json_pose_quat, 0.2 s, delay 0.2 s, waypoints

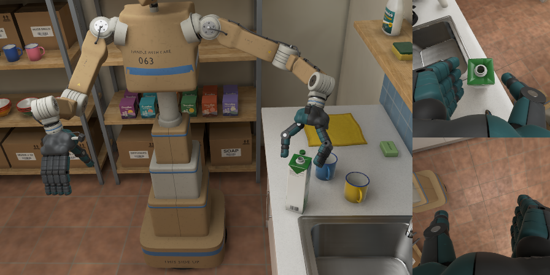R 656 -247 1107, 18 18 -97, 95 -29 13, 156, tips 0 -96 181, 43 93 184, 14 93 184, -14 93 184, -43 93 184. L 606 583 1138, 62 -28 -73, -42 -91 0, 97, tips 0 63 180, 43 -60 184, 14 -60 184, -14 -60 184, -43 -60 184. Camera 1747 369 2034, -81 -9 -58, -6 100 -7
{"right": {"position": [0.656, -0.247, 1.107], "rotation": [0.017, -0.793, -0.596, -0.128], "gripper": 0.156, "thumb": [0.000, -0.096, 0.181], "index": [0.043, 0.093, 0.184], "middle": [0.014, 0.093, 0.184], "ring": [-0.014, 0.093, 0.184], "little": [-0.043, 0.093, 0.184]}, "left": {"position": [0.606, 0.583, 1.138], "rotation": [0.077, 0.909, -0.200, 0.357], "gripper": 0.097, "thumb": [0.000, 0.063, 0.180], "index": [0.043, -0.060, 0.184], "middle": [0.014, -0.060, 0.184], "ring": [-0.014, -0.060, 0.184], "little": [-0.043, -0.060, 0.184]}}

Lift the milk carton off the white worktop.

{"right": {"position": [0.656, -0.248, 1.107], "rotation": [0.017, -0.793, -0.595, -0.129]}, "left": {"position": [0.620, 0.576, 1.092], "rotation": [0.079, 0.908, -0.202, 0.358], "gripper": 0.079, "thumb": [0.000, 0.053, 0.180], "index": [0.043, -0.051, 0.184], "middle": [0.014, -0.051, 0.184], "ring": [-0.014, -0.051, 0.184], "little": [-0.043, -0.051, 0.184]}}
